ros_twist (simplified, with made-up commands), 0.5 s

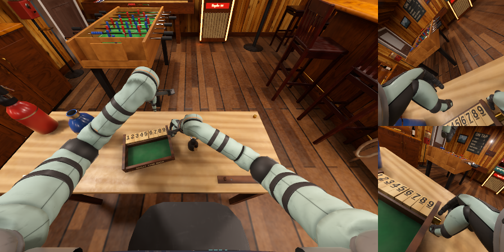R 503 91 40, -11 41 -91, 97 25 0, 16, tips 13 19 105, 13 60 105, 5 36 61. L 540 156 190, 0 0 -100, -92 -40 0, 18, tips 12 -18 104, 13 -61 105, 5 -37 62. Base. Head 0 46. Camera 138 1 581, 60 0 -80, 0 -100 0

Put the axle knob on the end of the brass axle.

right_twist: {linear: {x: 0.003, y: -0.013, z: 0.066}, angular: {x: 0.00, y: 0.00, z: 0.00}}
right_gripper: {position: 0.018}
right_thumb: {thumb_x: 0.000, thumb_y: -0.002, thumb_z: 0.000}
right_index: {index_x: 0.000, index_y: 0.003, index_z: 0.000}
right_middle: {middle_x: 0.000, middle_y: 0.000, middle_z: 0.000}
left_twist: {linear: {x: 0.000, y: 0.000, z: 0.000}, angular: {x: 0.00, y: 0.00, z: 0.00}}
left_gripper: {position: 0.018}
left_thumb: {thumb_x: 0.000, thumb_y: 0.000, thumb_z: 0.000}
left_index: {index_x: 0.000, index_y: 0.000, index_z: 0.000}
left_middle: {middle_x: 0.000, middle_y: 0.000, middle_z: 0.000}
cmd_vel: {linear: {x: 0.000, y: 0.000}, angular: {z: 0.000}}
head: {pan: 0.00, tilt: 0.00}
